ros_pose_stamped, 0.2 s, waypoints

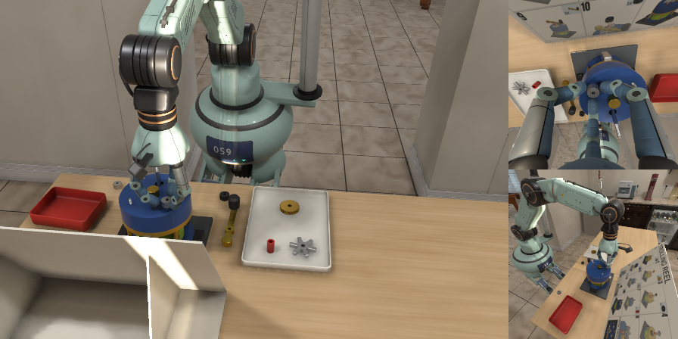R 591 43 150, 0 -1 -100, -50 -87 1, 25, tips 0 -21 147, 18 10 147, -18 10 147. Base. Camera 1197 334 661, -80 -18 -57, -22 98 0
pose: {position: {x: 0.5908, y: 0.0433, z: 0.1505}, orientation: {x: 0.966, y: -0.260, z: 0.003, w: 0.006}}
gripper: {position: 0.0250}
thumb: {thumb_x: 0.0000, thumb_y: -0.0206, thumb_z: 0.1466}
index: {index_x: 0.0178, index_y: 0.0102, index_z: 0.1467}
middle: {middle_x: -0.0178, middle_y: 0.0100, middle_z: 0.1467}
base: {forward: 0.0000, left: 0.0000, turn_left: 0.000}

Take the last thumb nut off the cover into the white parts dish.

pose: {position: {x: 0.5908, y: 0.0434, z: 0.1486}, orientation: {x: 0.917, y: -0.399, z: 0.001, w: 0.003}}
thumb: {thumb_x: 0.0000, thumb_y: -0.0203, thumb_z: 0.1466}
index: {index_x: 0.0184, index_y: 0.0104, index_z: 0.1460}
middle: {middle_x: -0.0179, middle_y: 0.0098, middle_z: 0.1462}
